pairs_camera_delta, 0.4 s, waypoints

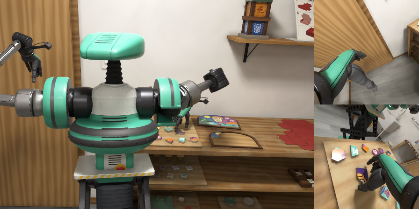R 138 135 1554, -7 94 32, -72 18 -67, 53, tips 15 0 125, 15 93 126, 6 44 74, -10 40 66, -22 39 60. L -597 -135 1344, -5 94 34, 16 35 -92, 96, tips 15 12 123, 21 -106 124, 4 -106 125, -13 -107 122, -28 -104 102. Base. Camera 681, 5 -94 -33

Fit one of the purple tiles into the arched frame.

R: position x=-1 y=+15 z=+5 grip=-22 thumb thumb_x=+0 thumb_y=+16 thumb_z=+0 index index_x=+0 index_y=-16 index_z=+0 middle middle_x=+0 middle_y=+0 middle_z=+0 ring ring_x=+0 ring_y=+0 ring_z=+0 little little_x=+0 little_y=+0 little_z=+0 | L: position x=+0 y=+0 z=+1 rotation rx=-0.6 ry=-0.1 rz=+0.1 | base forward=+0 left=+0 turn_left=+0.0
